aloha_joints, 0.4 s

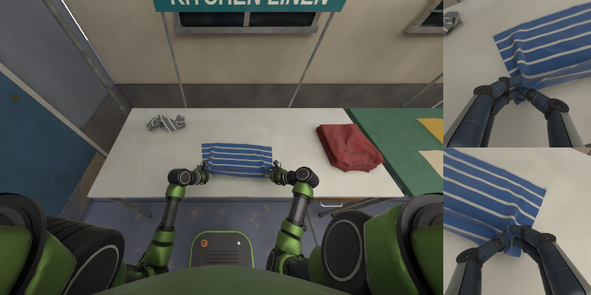R joints 26 -11 116 45 -101 35, 481 -279 858, 67 6 -74, 33 -91 23, 0, tips 0 -17 142, 12 -5 144, -12 -4 144. L joints -10 -15 120 36 -78 61, 479 97 864, 67 -5 -74, -33 -91 -23, 0, tips 0 7 143, 12 -2 145, -12 -1 146. Torso joints 625. Base. Head 0 55. Camera 104 0 1621, 57 0 -82, 0 -100 0
[-0.170, -0.270, 2.098, 0.621, -1.366, 1.071, 0.00, 0.000, 0.007, 0.143, 0.012, -0.002, 0.145, -0.012, -0.001, 0.146, 0.460, -0.196, 2.016, 0.791, -1.758, 0.604, 0.00, 0.000, -0.017, 0.142, 0.012, -0.005, 0.144, -0.012, -0.004, 0.144, 0.625, 0.000, 0.000, 0.000, 0.000, 0.960]

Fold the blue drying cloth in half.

[-0.154, -0.126, 2.070, 0.617, -1.486, 1.150, 0.00, 0.000, -0.019, 0.127, 0.012, 0.020, 0.132, -0.012, 0.022, 0.132, 0.409, -0.061, 1.979, 0.792, -1.819, 0.722, 0.00, 0.000, 0.006, 0.130, 0.012, -0.023, 0.131, -0.012, -0.022, 0.132, 0.625, 0.000, 0.000, 0.000, -0.001, 0.957]
